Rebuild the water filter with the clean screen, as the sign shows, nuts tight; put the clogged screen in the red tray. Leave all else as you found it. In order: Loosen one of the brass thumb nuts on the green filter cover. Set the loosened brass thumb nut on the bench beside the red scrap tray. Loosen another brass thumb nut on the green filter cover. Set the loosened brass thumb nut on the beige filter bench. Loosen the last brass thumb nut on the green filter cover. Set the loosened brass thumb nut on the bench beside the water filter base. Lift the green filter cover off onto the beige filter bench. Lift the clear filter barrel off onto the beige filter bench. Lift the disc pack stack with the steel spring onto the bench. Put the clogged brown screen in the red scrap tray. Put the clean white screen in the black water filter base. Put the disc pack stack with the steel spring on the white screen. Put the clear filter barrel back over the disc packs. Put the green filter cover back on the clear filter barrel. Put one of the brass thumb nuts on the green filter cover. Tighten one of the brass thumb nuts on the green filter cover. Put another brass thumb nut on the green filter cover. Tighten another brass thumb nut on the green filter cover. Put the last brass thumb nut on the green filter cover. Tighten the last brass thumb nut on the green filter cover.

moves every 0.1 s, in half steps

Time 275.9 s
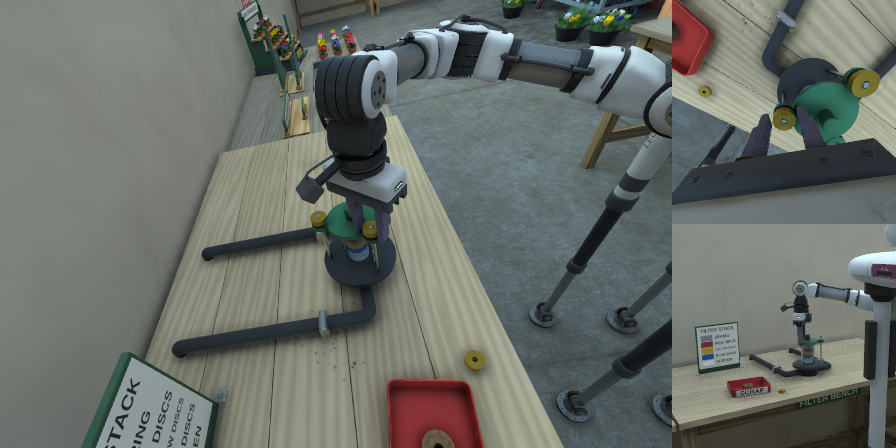C544 R495589337501600500418501557037e547549409

R500500502500392502500e502490500
R500498500500392500500
R500500500502392500500e496510498
R500502500502392500500e504486500
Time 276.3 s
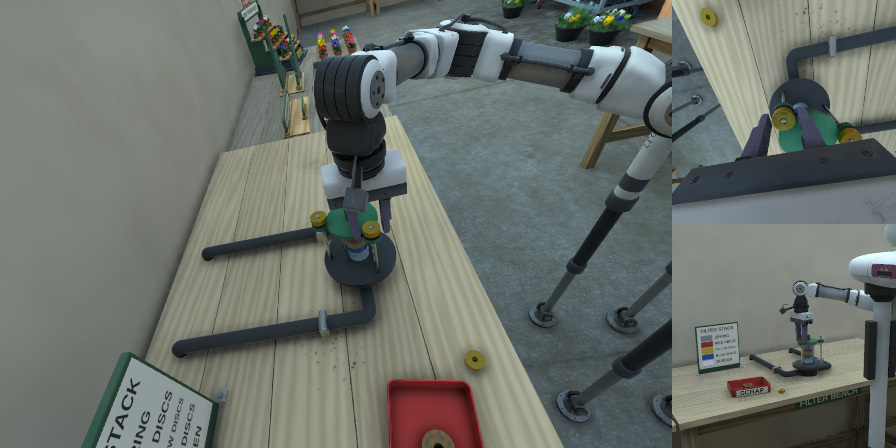C544 R495589338500600500402500480037e547549409

R500500500500392500500e504484500
R500498500500392500500
R500500500500392500500e496514500
R500500500500392502500e500506502
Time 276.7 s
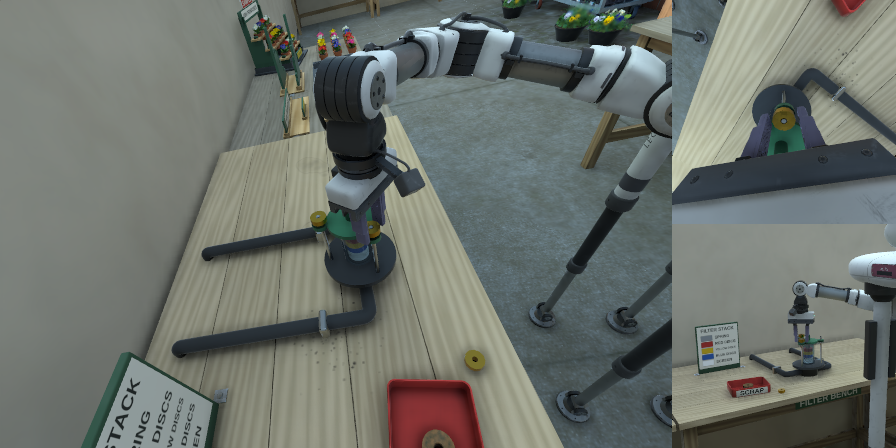C544 R495589338501600500446500416037e547548409

R500500500500392502500e506484503
R500500500502392500500
R500500500502396500500e498508500
R500502500500414500500
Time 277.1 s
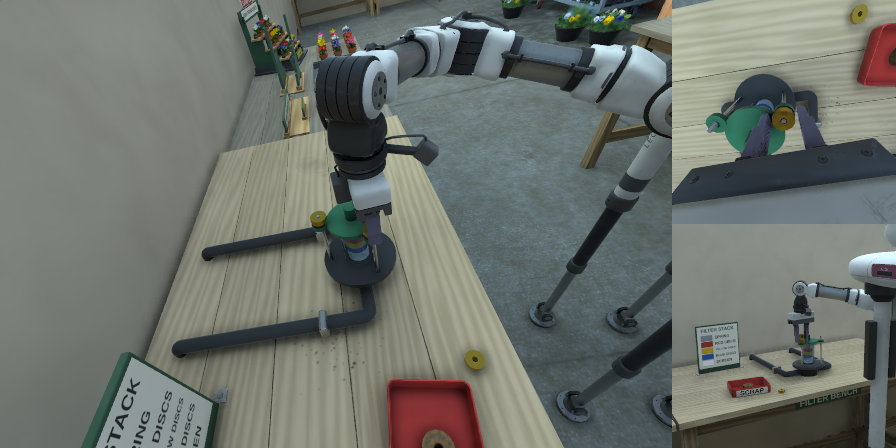C544 R495589337500600500523500403037e547548409

R500500502500438500500
R500500500500468500500e500500500
R500500500500490500500
R500498500
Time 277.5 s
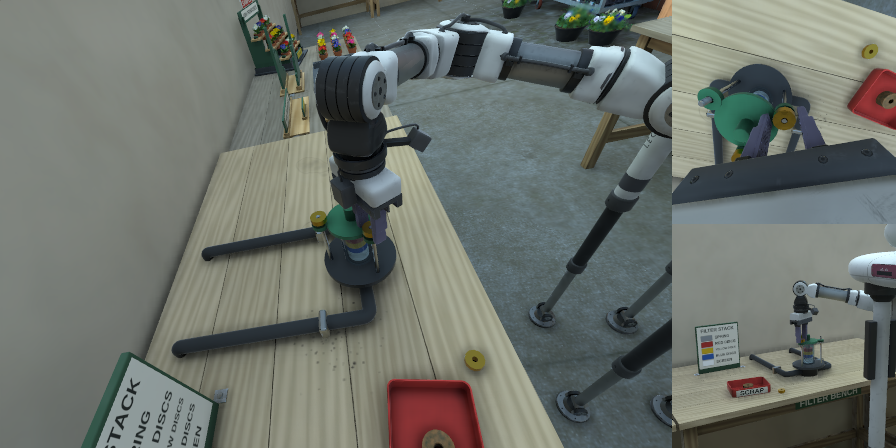C544 R495589338500600500550500413037e547549409

R500500500500500500463
hold
hold
hold
hold
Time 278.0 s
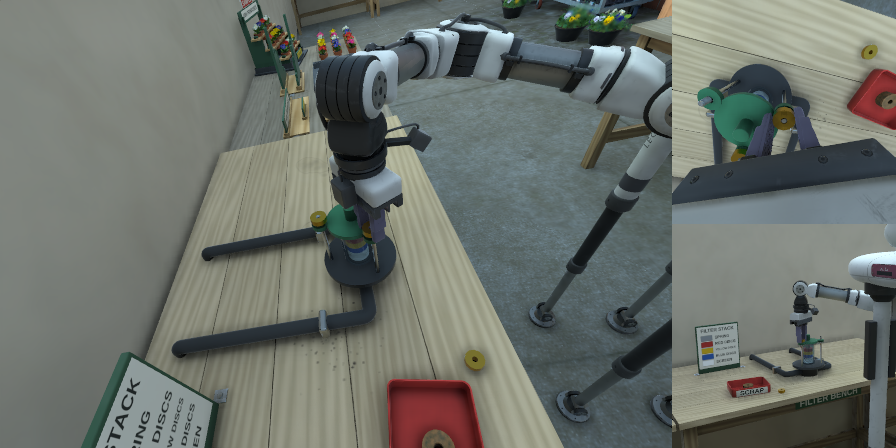C544 R495589338500600500550500413029e547549409

hold
R500500500500504500500
R500500500500522500500
R500500500500544500500
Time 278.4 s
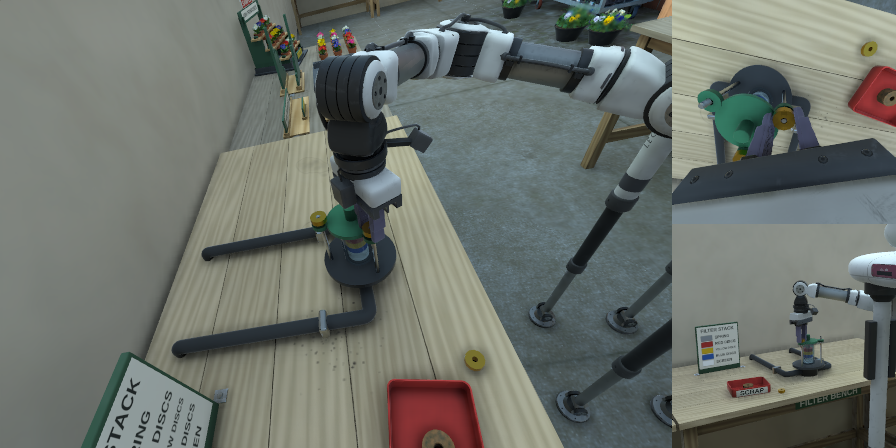C544 R495589338500600500544500410028e547549409

R500500500500570500500e504486500
R500500500500592500500
R500500500498602500500e504484500
R500500500498602500500
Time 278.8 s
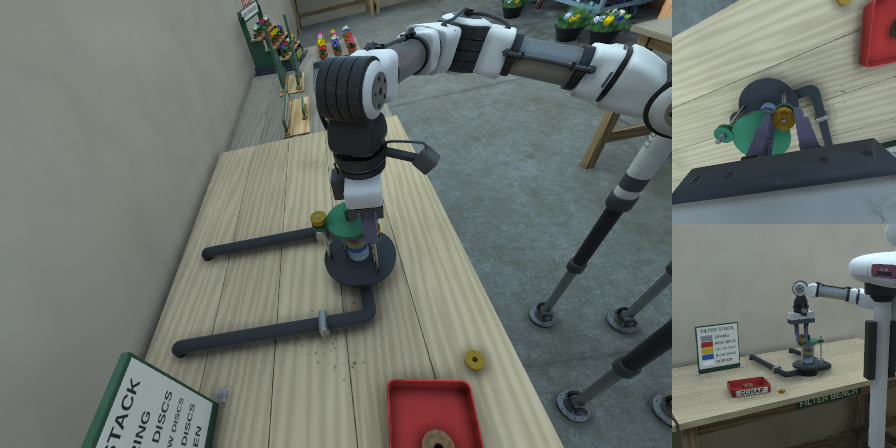C544 R495589338500600500483500401028e547546409

R500500500498602500500e506482501
R500500500498604500500
R500502500498604500500e506480501
R500502500498602500500
